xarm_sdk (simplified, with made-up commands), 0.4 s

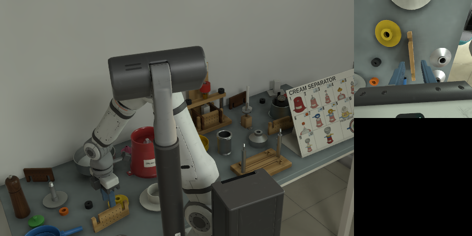R 358 237 108, 0 -1 -100, -95 -30 0, 35. Base. Camera -739 355 1065, 81 -28 -52, -36 -93 -6
arm.set_servo_cartesian([357.6, 236.8, 107.5, 179.9, -0.4, -72.6])
arm.set_gripper_position(270)
base.move(0.0, 0.0, 0.0)

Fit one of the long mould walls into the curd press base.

arm.set_servo_cartesian([357.2, 238.0, 102.3, 180.0, -0.2, -73.6])
base.move(0.2, 0.0, 0.0)
